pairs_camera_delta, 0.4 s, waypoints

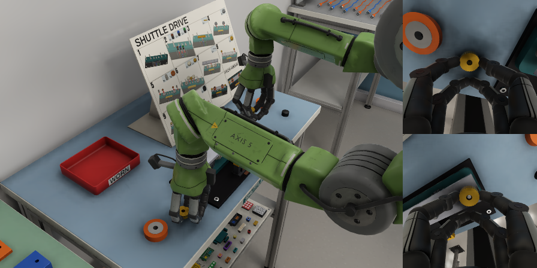R 143 -59 1058, -2 81 59, 88 -26 39, 24, tips 18 -20 146, 18 19 146, -18 5 145, -18 -6 145. L -22 170 835, -2 80 60, 34 -56 76, 24, tips 18 19 146, 18 -21 146, -18 -5 146, -18 6 146. Base. Camera 1530, 2 -80 -59

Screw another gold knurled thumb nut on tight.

R: position x=+0 y=+1 z=+1 rotation rx=-0.1 ry=-0.2 rz=-0.2 grip=-15 thumb thumb_x=+0 thumb_y=+10 thumb_z=-4 index index_x=-1 index_y=-16 index_z=-5 middle middle_x=+0 middle_y=-14 middle_z=-7 ring ring_x=+0 ring_y=+15 ring_z=-7 | L: position x=+6 y=-91 z=+4 rotation rx=-0.1 ry=+7.3 rz=+5.4 grip=-15 thumb thumb_x=+0 thumb_y=-10 thumb_z=-4 index index_x=+0 index_y=+17 index_z=-6 middle middle_x=+0 middle_y=+15 middle_z=-7 ring ring_x=+0 ring_y=-15 ring_z=-7 | base forward=+0 left=+0 turn_left=+0.0
